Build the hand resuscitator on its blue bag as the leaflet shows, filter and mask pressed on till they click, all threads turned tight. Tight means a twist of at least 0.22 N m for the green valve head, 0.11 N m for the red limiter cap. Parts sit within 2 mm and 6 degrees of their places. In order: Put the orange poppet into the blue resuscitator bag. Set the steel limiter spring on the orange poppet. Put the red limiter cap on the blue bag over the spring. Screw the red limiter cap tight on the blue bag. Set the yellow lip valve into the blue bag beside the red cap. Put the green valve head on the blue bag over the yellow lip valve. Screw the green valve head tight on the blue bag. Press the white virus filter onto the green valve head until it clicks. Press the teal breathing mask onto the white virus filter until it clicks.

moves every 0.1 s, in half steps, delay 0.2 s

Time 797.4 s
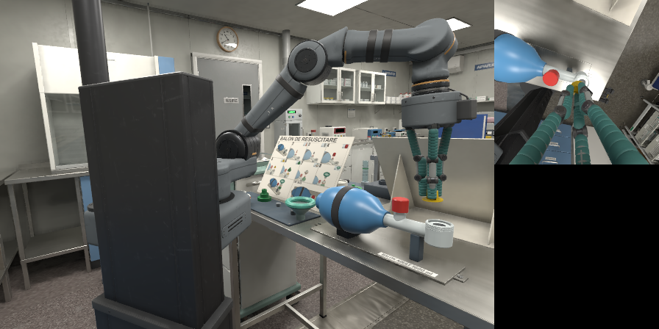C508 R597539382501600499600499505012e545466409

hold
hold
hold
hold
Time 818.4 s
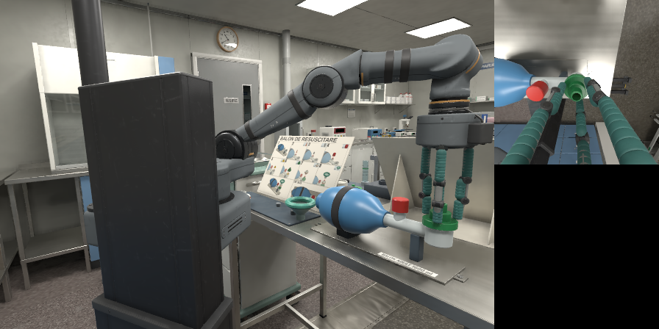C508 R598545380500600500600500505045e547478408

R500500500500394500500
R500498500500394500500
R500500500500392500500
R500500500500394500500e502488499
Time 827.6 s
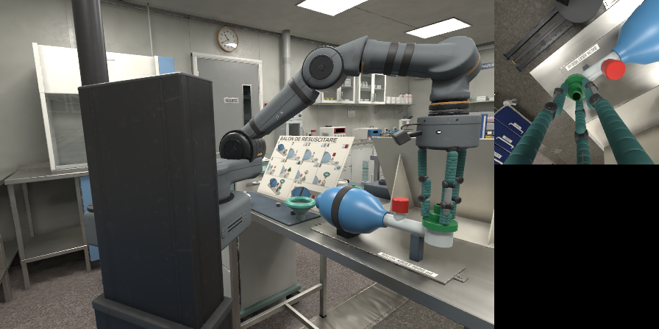C508 R598546380500600500461500592035e546469408

R501500502500604500500
R501500502500602500500
R501500502500602500500
R501500502500604500500
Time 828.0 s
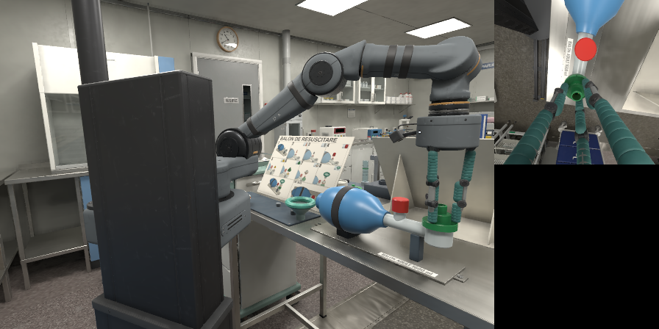C508 R598546380500600500527500596035e546472408

R501500502500604500500
R501500502500604500500e503522500
R501500502500602500500
R501500502500604500500
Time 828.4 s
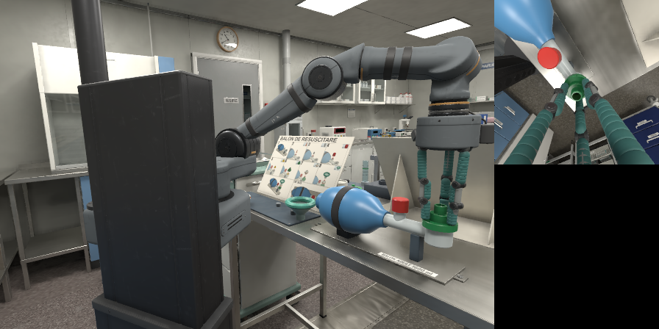C508 R598546380500600500587500550035e546475408

R501500502500604500500
R501500502500602500500
R501500502500602500500
R501500502500604500500
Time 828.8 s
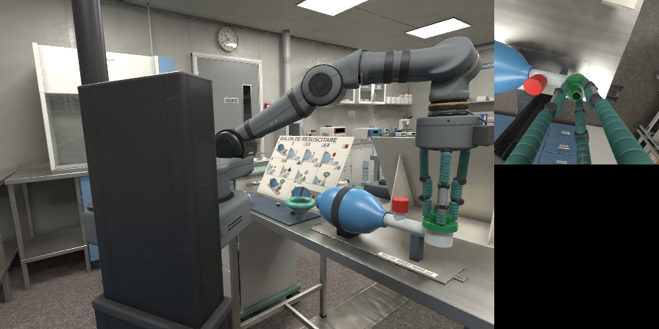C508 R598546380500600500597500476035e546478408

R501500502500604500500
R501500502500604500500
R501500502500598500500
R501500502501576502500
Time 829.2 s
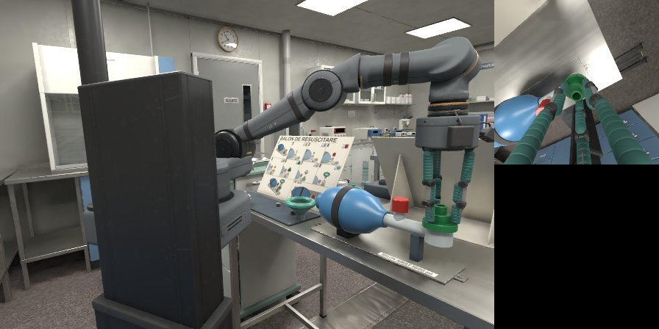C508 R598546380501600500544500410035e546481408

R501500502501554502500
R501500502500542500500e506522495
R501500502500540500500
R501500502500540500500
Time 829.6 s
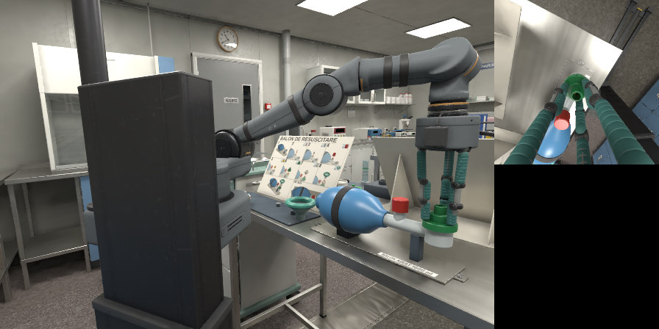C508 R598546380500600500505500400035e547484408

R501500502500538500500
R501500502500538500500
R501500502501540502500
R501500502500544500500
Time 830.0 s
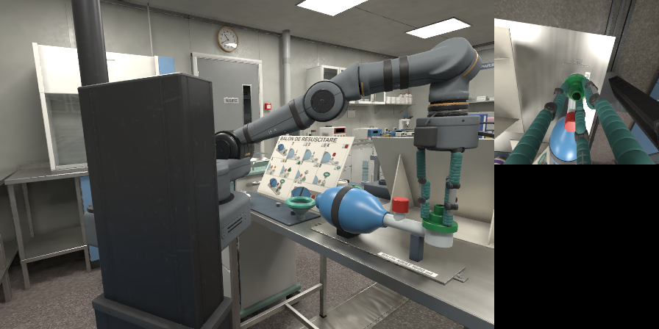C508 R598546380500600500481500402035e547487408

R501500502500544500500
R500500500500488500500
hold
hold
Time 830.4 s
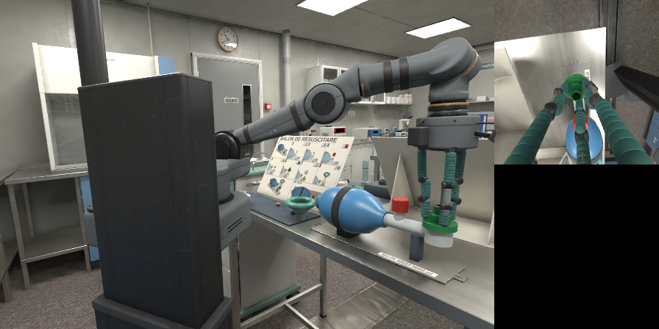C508 R598546380500600500472500404035e547487408

hold
hold
R500500500500496500511
hold
hold
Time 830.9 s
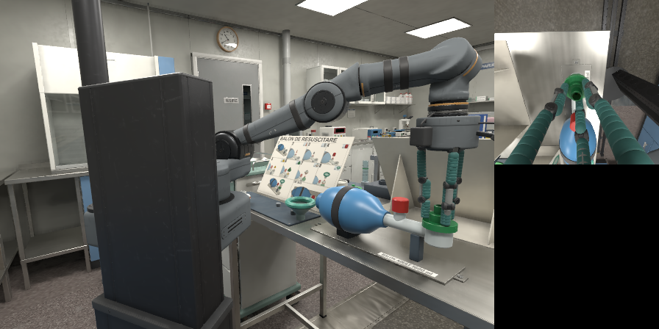C508 R598546380500600500473500404037e547487408

hold
hold
hold
R500480500
R500460503
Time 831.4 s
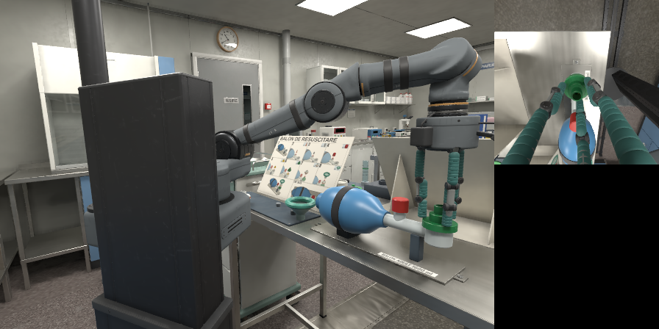C508 R598546380500600500474500403046e547487408

R498444520499498496500
R494442543496492493494
R490454563493484485500
R488474574492480478500
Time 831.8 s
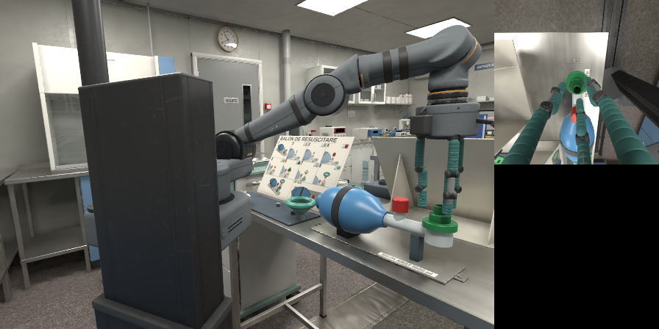C508 R598537382503600499475500403045e545480411

R487486573491478474500e408516552
R488490564493478472500
R490494554495482475500
R491496546498484481500e425500512
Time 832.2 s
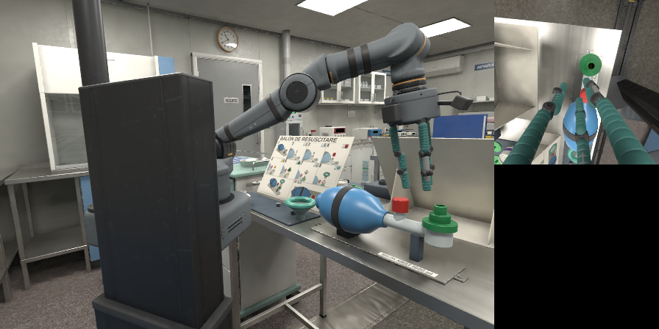C508 R595532397520598494490496401039e527482422

R495498541499486483500e425462510
R495496541500486484500e423426514
R489496543499486486500e430418519
R487498544499486486500e440430518
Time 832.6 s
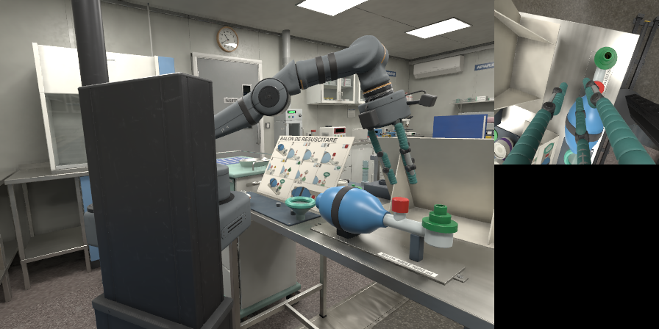C508 R594531407535593496501495400040e511475424

R487500547500486487500e447446518
R480500563500480490500e452454521
R470500587499470493500e452456527
R462504601497466497500e457458533
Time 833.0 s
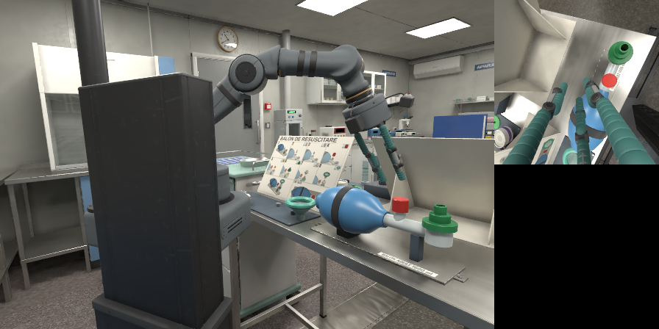C508 R591531416545589500511494401040e499463428

R454508602494466499500e462462536
R452510599493466501500e462466536
R449512596493468501500e464470535
R446514591493468501500e466476531
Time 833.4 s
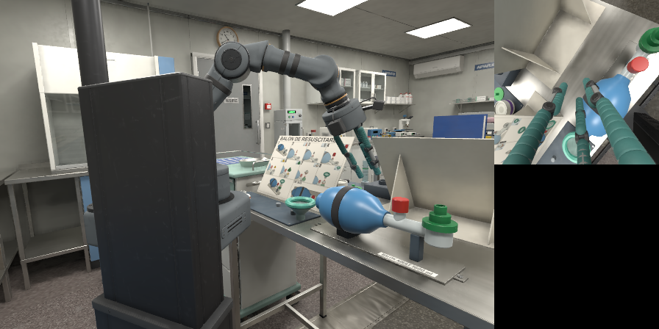C508 R581532441546588509538490408040e490454435

R440516591493466501500
R436518589493466501500
R432518587492466499500
R428518582492466499500
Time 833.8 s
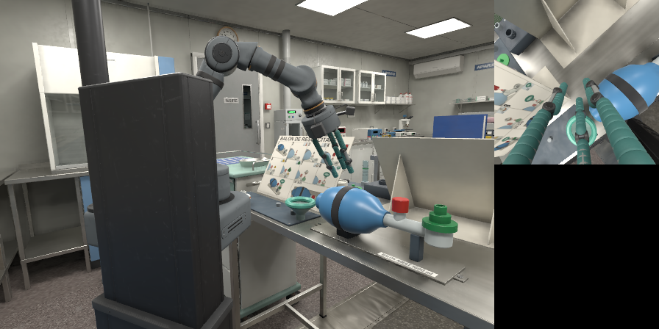C508 R569536460544589515559484421039e482450441

R424520578493466501500
R422520575494466499500
R421518570494468499500
R415520567494468499500
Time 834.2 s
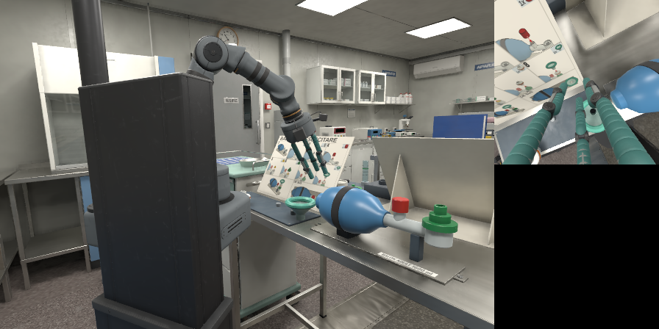C508 R555539475541589519574480436040e473449443

R411520562496466501500
R409520559496466501500e466506497
R408520555493466504500e470506501
R412518544489470509500
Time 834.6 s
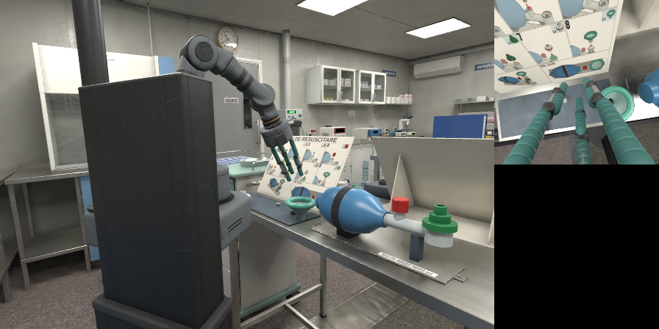C508 R534544491535590526589477460040e465449444

R422516538483472514500
R430516531480474519500
R433516526477478522500
R435516522477478522500
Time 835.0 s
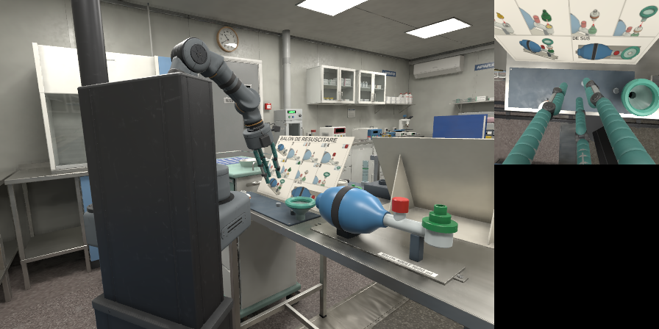C508 R518547499524594522596480480040e463450448

R434516520478478521500
R431520520481480518500
R431526520481482515500
R446532516486488511500
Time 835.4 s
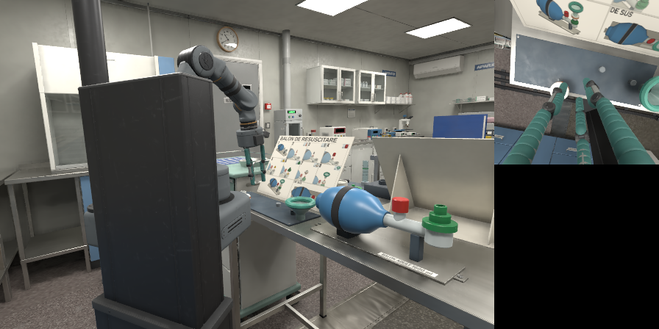C508 R502551504506600506600494500039e465452458

R466534509
R484522503500498503500
R494508499
hold
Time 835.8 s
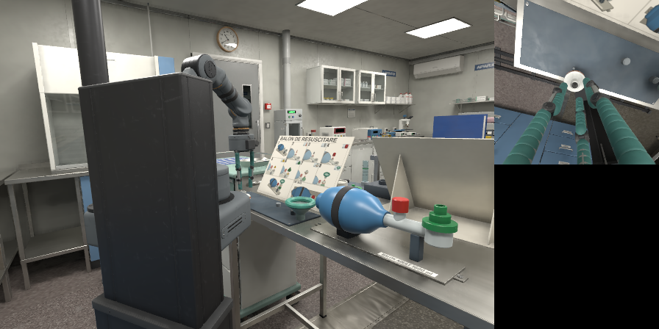C508 R494558506500600500600500506040e465455464

hold
R503504503
R505510506
R505520506
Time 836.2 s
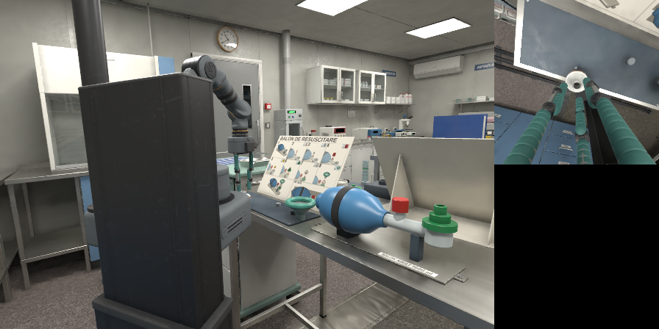C508 R494558507500600500600500507040e465456464

R503526503
R500522500
R499516498
hold
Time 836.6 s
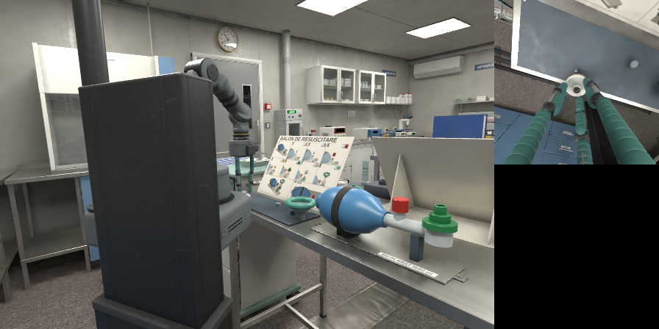C508 R495562508500600500600500507039e466458466

R500502500
R500500500500500500490
R500500500500500500490
R500500500500500500490
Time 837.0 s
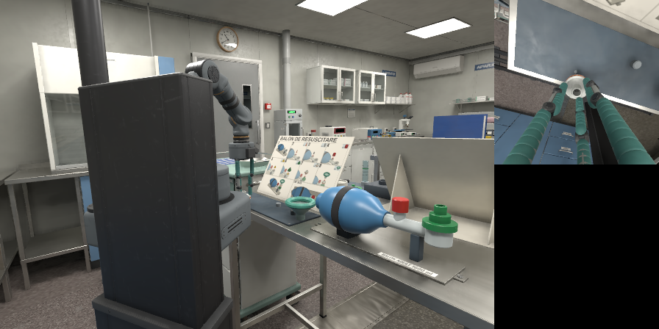C508 R495563507500600500600500507039e467458467

R500500500500500500475
hold
hold
hold
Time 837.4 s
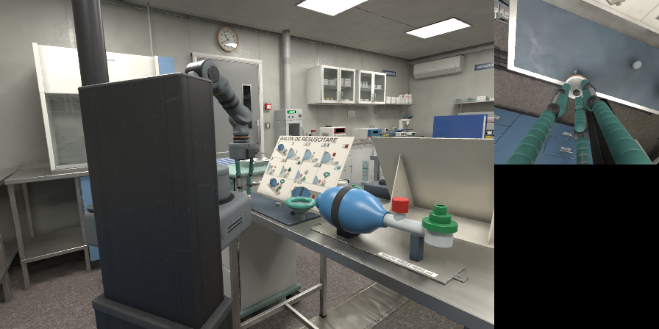C508 R495564507500600500600500507021e467458467

hold
hold
hold
hold
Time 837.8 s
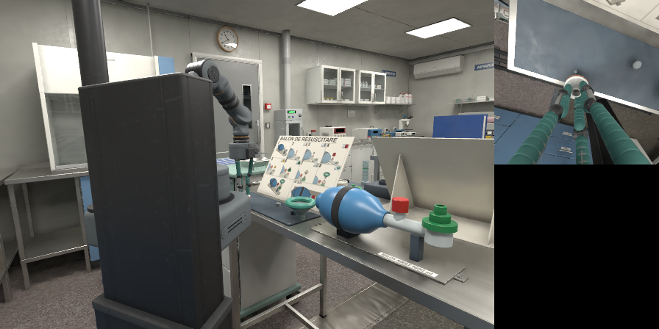C508 R495564507500600500600500507020e467458467

R500490500
R500476500
R500462500
R500456500
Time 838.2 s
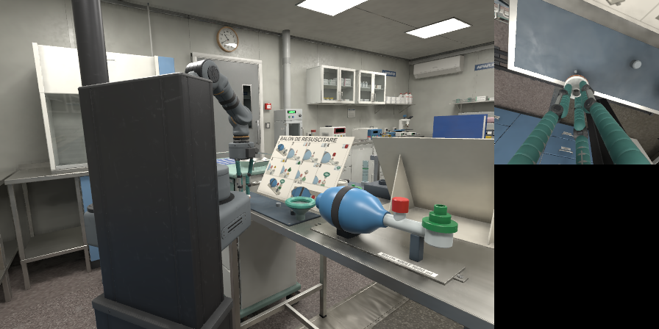C508 R495562507500600500600500507020e466457466

R500462500
R500476500
R501490502
hold
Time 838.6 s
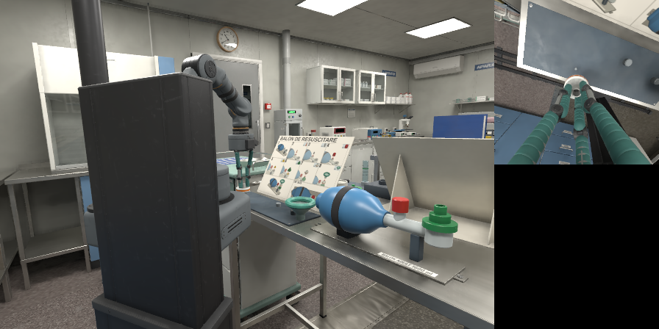C508 R494553507500600500600500507020e465454463

hold
hold
R509482492502500499500
R521466485505500496500
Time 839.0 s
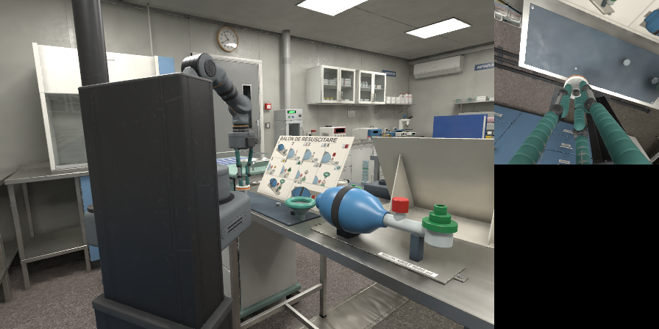C508 R495553508500600500600500507020e465454464

R542460473511500491500
R562464462516500485500
R571470454521500478500
R574474452521502472500
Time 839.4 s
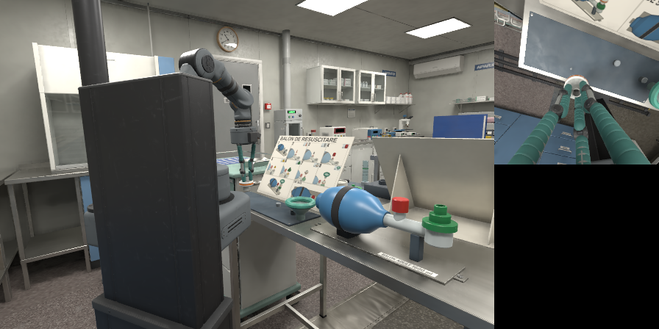C508 R501547503505600506600495507020e463450455

R576476448520502468500
R579478445516502469500e476492442
R583478440508502475500
R585476433499502480500
